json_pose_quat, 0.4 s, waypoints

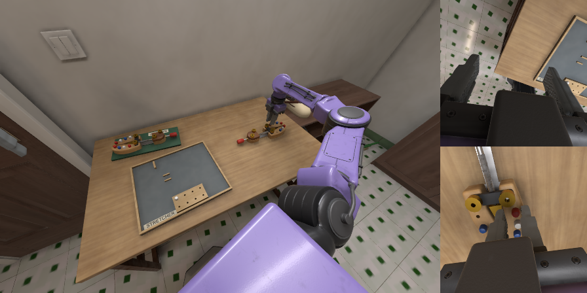R 437 -678 70, 0 0 -100, 97 -23 0, 23. L 600 240 316, 0 0 -100, 0 -100 0, 94. Base. Head -39 49. Camera 111 -50 593, 51 -41 -75, -63 -78 0
{"right": {"position": [0.437, -0.678, 0.070], "rotation": [0.002, 0.784, 0.620, 0.001], "gripper": 0.023}, "left": {"position": [0.600, 0.240, 0.316], "rotation": [0.000, -1.000, 0.000, 0.000], "gripper": 0.094}, "base": [0.000, 0.000, 0.000], "head": [-0.681, 0.851]}

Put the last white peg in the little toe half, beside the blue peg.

{"right": {"position": [0.426, -0.508, 0.087], "rotation": [-0.002, 0.787, 0.617, 0.000]}, "left": {"position": [0.600, 0.240, 0.317]}, "head": [-0.680, 0.851]}
